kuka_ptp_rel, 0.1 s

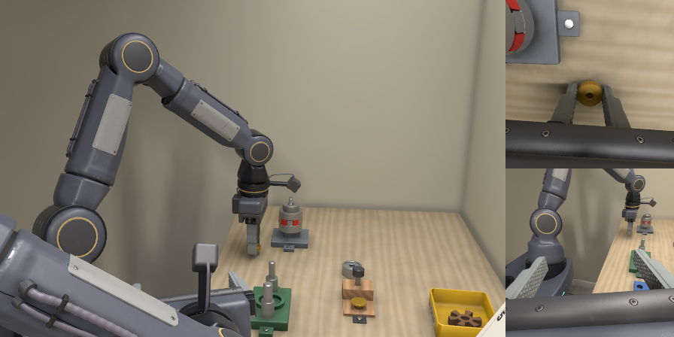R joints 20 26 20 106 47 88 53, 353 -61 203, -38 92 -12, 92 39 2, 110. L joints 40 15 0 101 -19 53 151, 344 489 20, 0 0 -100, 1 -100 0, 31. Torso joints 444. Base. Camera 550 -707 560, -16 94 -29, 99 17 0

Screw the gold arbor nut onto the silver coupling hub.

L: PTP_REL {A1 -0.61, A2 -1.74, A3 0.11, A4 -1.05, A5 0.43, A6 2.85, A7 -0.32}
L: GRIP(0.0)
